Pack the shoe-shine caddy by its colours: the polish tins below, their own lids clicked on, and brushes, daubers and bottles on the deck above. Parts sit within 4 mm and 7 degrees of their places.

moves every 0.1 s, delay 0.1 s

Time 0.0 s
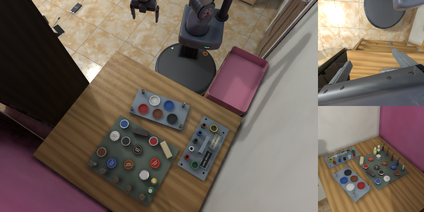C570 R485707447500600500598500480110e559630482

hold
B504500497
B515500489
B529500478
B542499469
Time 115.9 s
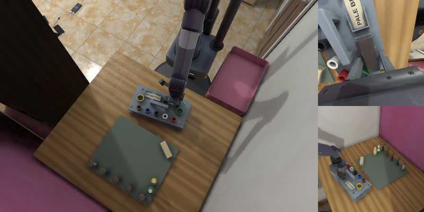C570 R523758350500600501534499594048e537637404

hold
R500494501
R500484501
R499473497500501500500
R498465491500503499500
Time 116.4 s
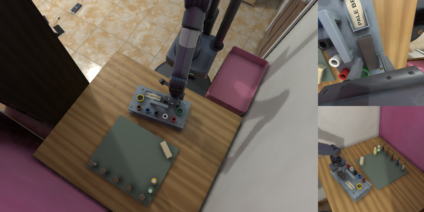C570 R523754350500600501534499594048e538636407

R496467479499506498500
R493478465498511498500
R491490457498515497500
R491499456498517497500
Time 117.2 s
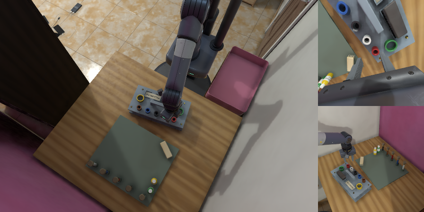C570 R518742322506600495565500576048e534642395

R492515461497517498500
R492521460496516498500
R492526461496515498500
R492528463497513498500
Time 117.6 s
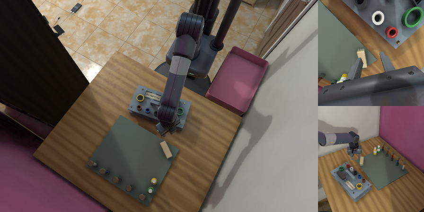C570 R514749304508599489582500557048e530652381

R494526470498510499500
R496521480498506500500
R498513489498503500500
R499505496
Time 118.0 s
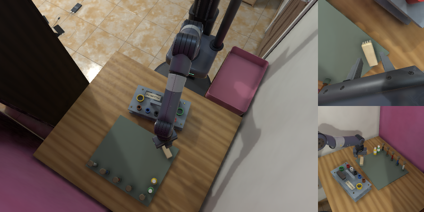C570 R511762290507599485590500543048e527665370

hold
hold
hold
hold
R500510502
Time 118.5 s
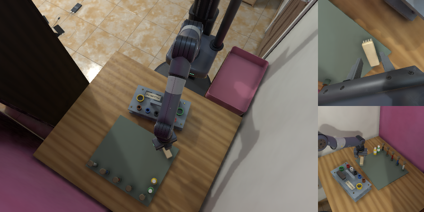C570 R511762289507598484591500542048e527665370

R500519502
R500520502
R500516501
R500509501
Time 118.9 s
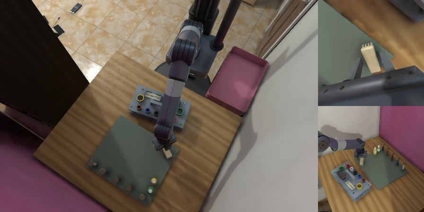C570 R511771289507598484591500543048e526669367

hold
hold
hold
R500499501500500500460
R500499501500500500460
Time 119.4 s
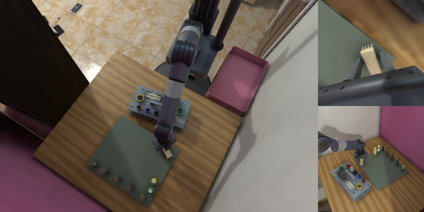C570 R511771289507598484591500543048e526669367

R500499501500500500460
R500500501500500500465
hold
hold
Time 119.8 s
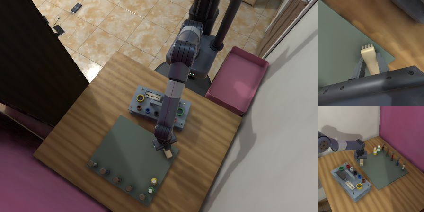C570 R511771289507599484590500543031e526669367

R499498502
R499489504
R498477508500499500500
R494466519500495500500
R491462531500492500500
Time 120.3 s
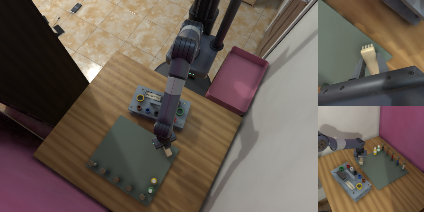C570 R511765292508599485590500544031e527666369

R489462538500490500500
R489463540500488500500
R488465541500487500500
R488467543501486500500
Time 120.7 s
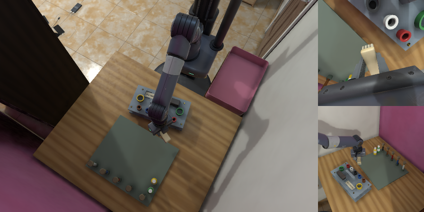C570 R506749308510598485581501558031e526651383

R487471546501484500500
R486477549500482500500
R486484551500482500500
R485489553501482500500
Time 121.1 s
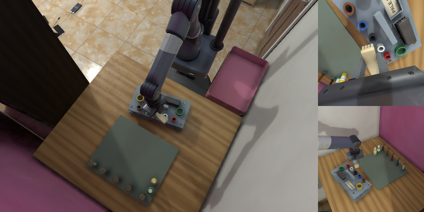C570 R501737328513598488564501577031e527641399

R485497553501482500500
R485506552501483500500
R487519546501486500500
R489528539500490501500
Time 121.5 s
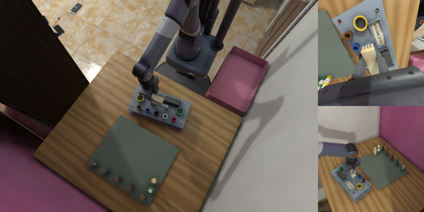C570 R494740353516598493540500591031e527636413

R493529527500494501500
R496523515500497500500
R498513507501498500500
R499503502
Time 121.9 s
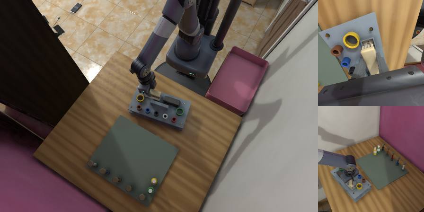C570 R492749361517598494535500594031e524636413

hold
hold
R500507500499500500500
R500514501498500500500
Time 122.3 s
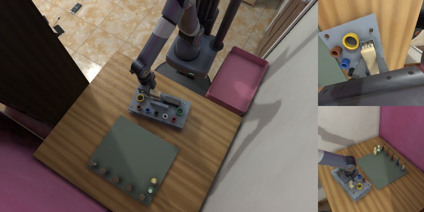C570 R492750361516599494534500594031e524637412

R500514501
R500509501
R500507500
R501506501
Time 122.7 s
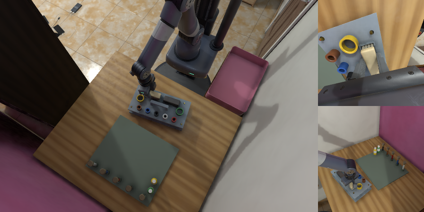C570 R492756361516598493534501594031e521638410

R501504501
hold
hold
R500500500
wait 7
R500500501500500500517
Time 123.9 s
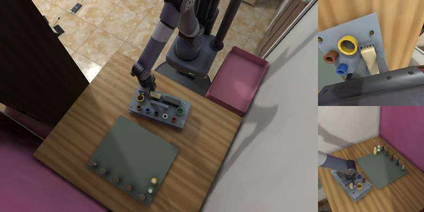C570 R492757361516598493534501594031e521639409

hold
hold
hold
R500497500
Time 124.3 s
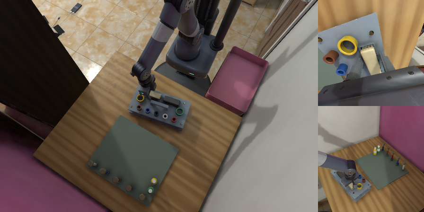C570 R492757361516598493534501594048e521639409

R500487500
R499476498500499501500
R494468490501497503500
R488466479502495505500
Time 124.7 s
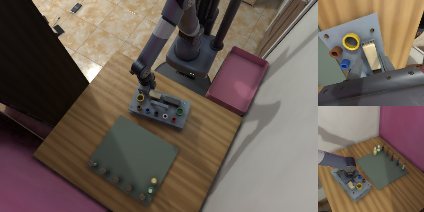C570 R491749360515599493533501594048e523637412

R482474466503493509500
R478486459504490512500
R477494457503489514500
R478497459502489515500
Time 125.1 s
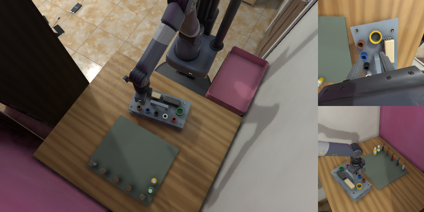C570 R483740345501600500521500598048e524639407

R479498461502489515500
R479500463501489515500
R480500464500488515500
R480500464500488516500
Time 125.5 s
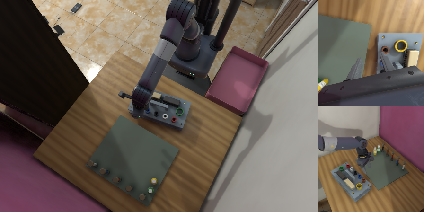C570 R472739325475597500501500600048e522646392

R481500464499489516500
R481500464498488515500
R481499464497488515500
R481499464496489515500
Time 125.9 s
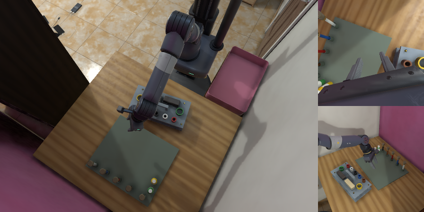C570 R464739311457590494486500599048e522651385

R482500463496488515500
R481500463496488515500
R481500462495489514500
R481500460494488514500
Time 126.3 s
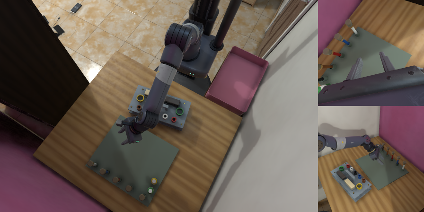C570 R455739292439576479467500594048e520661375

R480501458493488514500
R480502457493488514500
R479504456493489513500
R480506457492490512500
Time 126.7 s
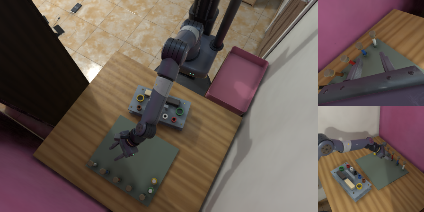C570 R447740275430561463453500588048e518669369

R484509466494492509500
R490509478496495505500
R495504491
R498500498
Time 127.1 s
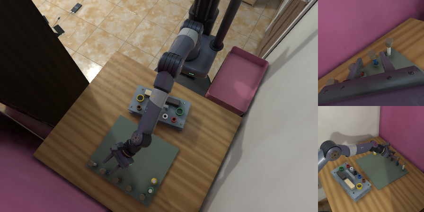C570 R441744261428551452444500583048e514684362

hold
hold
hold
R499500501500500500496
R495504499
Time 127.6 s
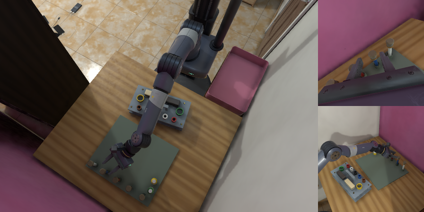C570 R441744261428550452444500583045e514684362

R490509496
R487512494
R486511493
R488510494499500501500
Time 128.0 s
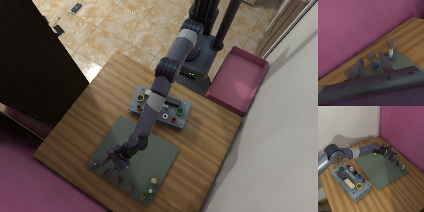C570 R436748259428551452444500583044e512690360

R491508496
R495504498
hold
R500499501
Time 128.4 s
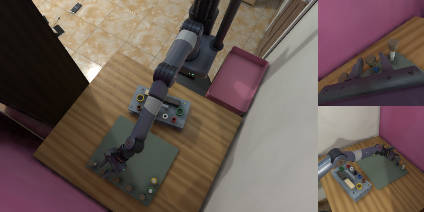C570 R433751257428550452444500583044e509698359

hold
R500499501500500500495
hold
R500499501500500500495
R500499501500500500495
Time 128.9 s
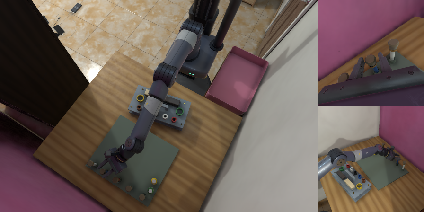C570 R433751257428550452444500583036e509698359

R500499501500500500495
R500499501500500500495
R500499502500500500495
R501499502500500500495
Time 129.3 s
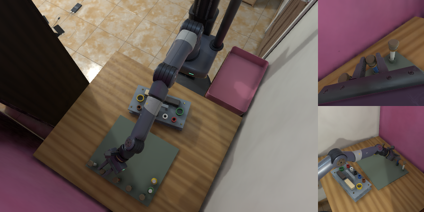C570 R433751257428550452444500583028e509699359

R500499501500500500495
hold
R500497501500500500495
R500489501
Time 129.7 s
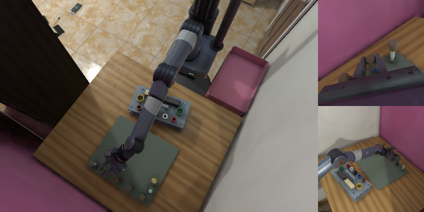C570 R433751257428550452444500583027e509698359

R500481501
R500476501499500500504
R502474503
R508475513
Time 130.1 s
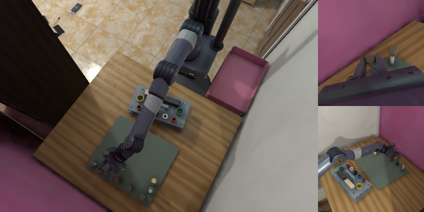C570 R433743257428550451444500583027e510695359

R515477524
R523479535
R528484542501500499500
R530486546
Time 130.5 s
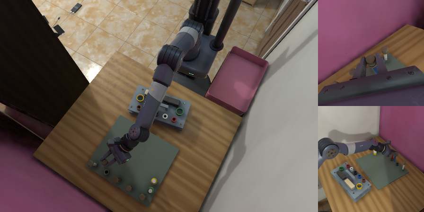C570 R442733271428549451444500583027e516670370

R529488546
R530489547
R530491546
R530491546
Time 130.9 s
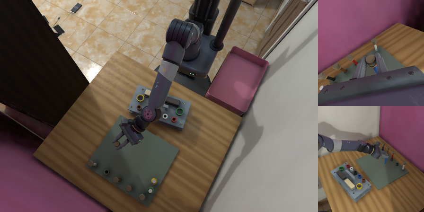C570 R454729288428550451444500583027e522656380

R529491546
R529491548
R530492547
R530494546
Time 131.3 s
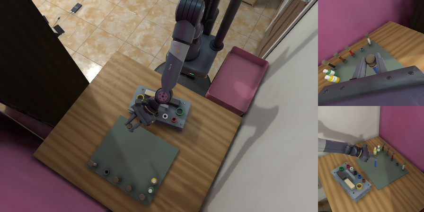C570 R468725308428549451444500583027e530643395

R529496546
R528500545
R527504543
R520509532
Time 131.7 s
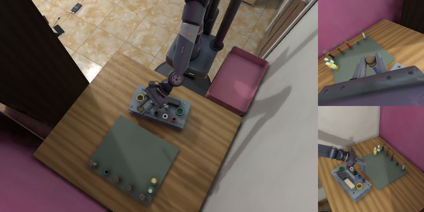C570 R481724328428549451444500583027e538635410

R513512521
R506509510
R501503503501500499500
hold
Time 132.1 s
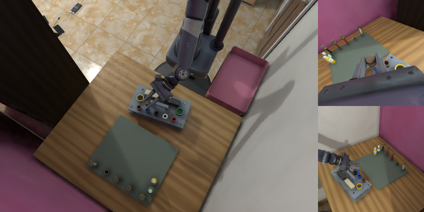C570 R486728336428550451444500583027e541633415

hold
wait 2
R499501500
R499503501
R499505501500500501500
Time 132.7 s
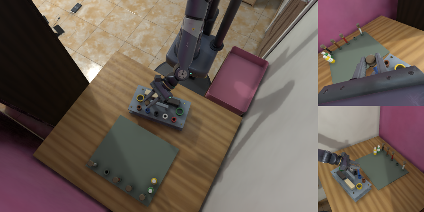C570 R486728336429550451444500583027e541633415

R498505501
R498505501
R498505501499500500500
R499505501
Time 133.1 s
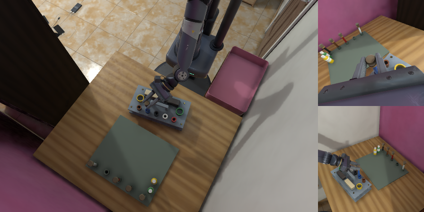C570 R485731336428550451444500583027e540634412

R499505501
R500505501
R500506501
R500506500
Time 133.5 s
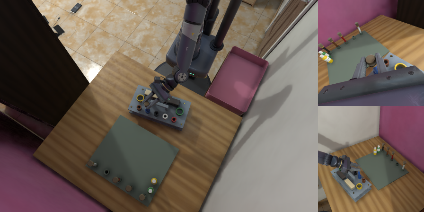C570 R485733336428549451444500583027e539635409

R500506501
R500505501
R500504501
hold
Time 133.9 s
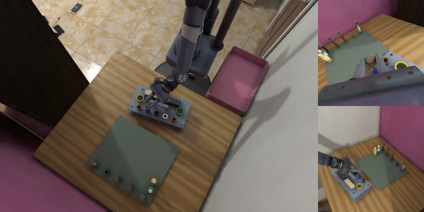C570 R485736336428549451444500583027e538636408

hold
R499500501500501500518
hold
R500500500500500500500
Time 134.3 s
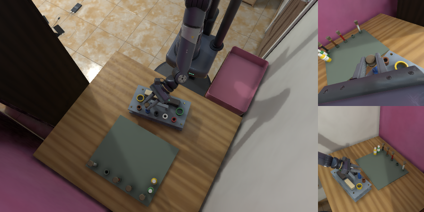C570 R485736336428549451444500583029e538636407

hold
R500499501
R500491501
R499480500
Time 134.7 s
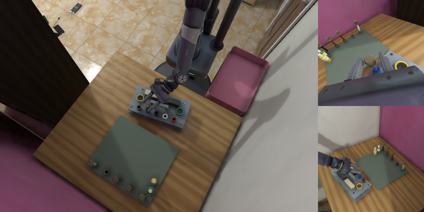C570 R485736336428549451444500583045e538636407

R498473489500499500500
R496471474500498500500
R494479461500497500500
R493491452500496500500
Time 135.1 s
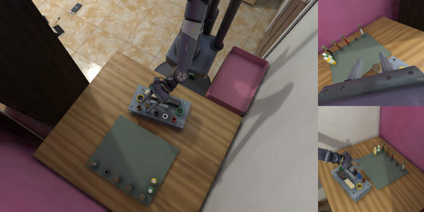C570 R484725328429549450443500582045e539634411

R492501448500496500500
R492506447499496500500
R493509449499495500500
R493510448500494500500
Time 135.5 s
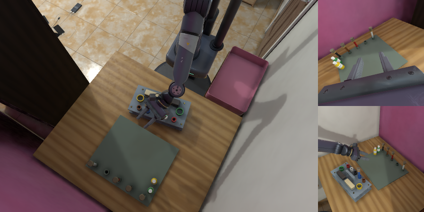C570 R480726305432550446438500578045e535642395

R492510449500495500500
R492510448499495500500
R493511448499495500500
R493511449499495500500
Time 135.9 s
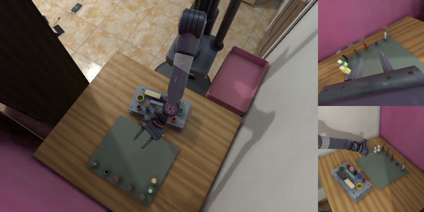C570 R477731282436550441432500573045e531653380

R493512449500495500500
R492513450500495500500
R493515452499495500500
R493516453499496501500
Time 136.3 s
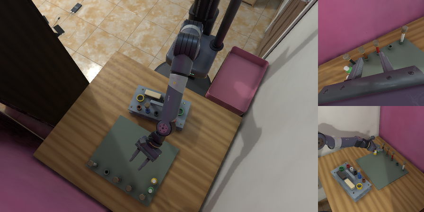C570 R474736262440551438428500569045e528665369

R494516462499497501500
R496515476
R497510488
hold
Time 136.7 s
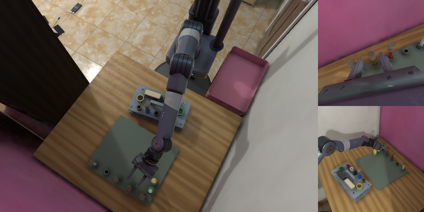C570 R471743245443550435425500566045e525682359

R500499501
hold
hold
R497503498
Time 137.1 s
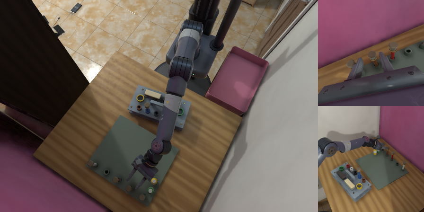C570 R471744244443550435425500566045e525684358

R493507494
R490511491
R489511490
R490511490
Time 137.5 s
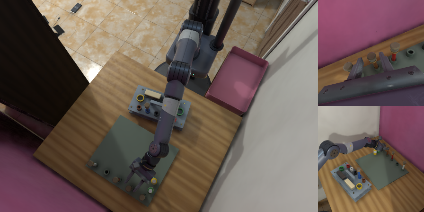C570 R467749240443550435425500566045e523693355

R492508492
R495505496
hold
hold
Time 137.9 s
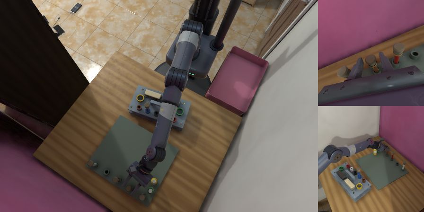C570 R465752237443550435425500566045e522699354

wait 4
R499498502
hold
hold
hold
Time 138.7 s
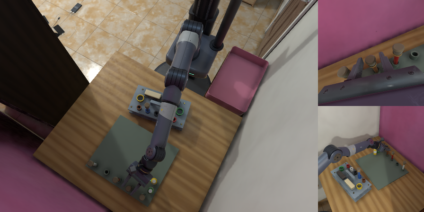C570 R465751238443550435425500566045e522699354

R500499501500500500495
hold
R500499501500500500495
R500499501500500500495
hold
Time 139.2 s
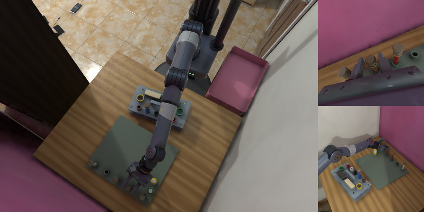C570 R465751237443550435425500566035e522699354

R500499501500500500495
hold
R500499502500500500495
hold
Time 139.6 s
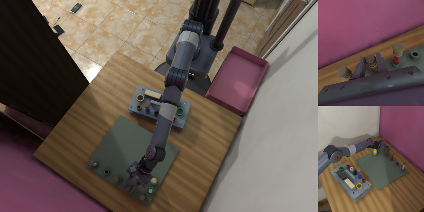C570 R465751237443550435425500566027e522699354

R500499501500500500495
hold
R500499501500500500495
R500496502
